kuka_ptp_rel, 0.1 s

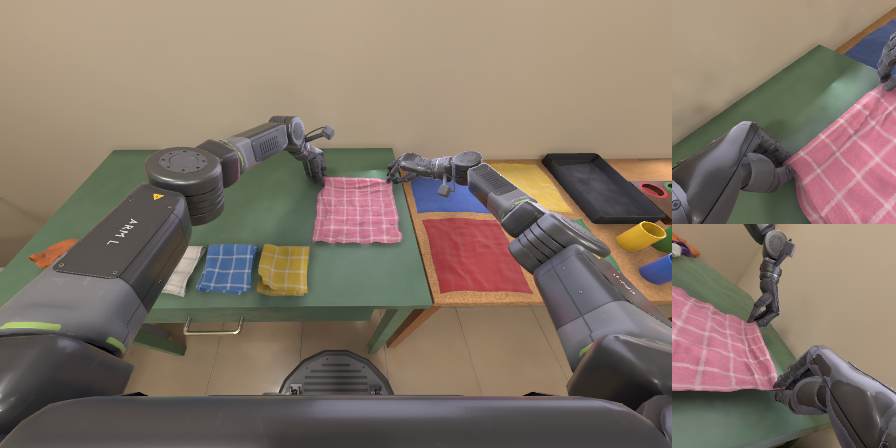R joints 62 29 -63 39 135 -52 -88, 655 -185 888, 25 43 -87, 44 75 50, 0, tips 15 43 125, 22 53 126, 4 51 125, -12 49 122, -28 51 110. L joints 83 4 -105 29 110 -50 14, 658 45 886, -29 -22 -93, -95 21 25, 0, tips 15 -42 124, 22 -52 126, 5 -49 125, -12 -49 122, -28 -51 110. Torso joints 334. Base. Head 0 52. Camera 77 -2 1417, 60 0 -80, 0 -100 0

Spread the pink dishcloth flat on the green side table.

R: PTP_REL {A1 0.11, A2 -0.02, A3 0.12, A4 -0.47, A5 0.03, A6 -0.41, A7 -0.20}
R: GRIP(16.0)
R: SET_thumb({thumb_x -0.4, thumb_y -8.2, thumb_z 1.3})
R: SET_index({index_x 0.2, index_y 5.9, index_z 1.0})
R: SET_middle({middle_x -0.2, middle_y 3.8, middle_z 0.8})
R: SET_ring({ring_x 0.5, ring_y 1.9, ring_z 0.0})
R: SET_little({little_x 0.2, little_y 4.9, little_z -0.1})
L: PTP_REL {A1 0.05, A2 0.38, A3 -0.18, A4 0.56, A5 -0.49, A6 0.83, A7 0.21}
L: GRIP(16.6)
L: SET_thumb({thumb_x -0.3, thumb_y 7.3, thumb_z 1.2})
L: SET_index({index_x 0.0, index_y -6.5, index_z 1.0})
L: SET_middle({middle_x -0.5, middle_y -4.0, middle_z -0.3})
L: SET_ring({ring_x 0.5, ring_y -1.9, ring_z 0.0})
L: SET_little({little_x 0.4, little_y -3.2, little_z 0.0})
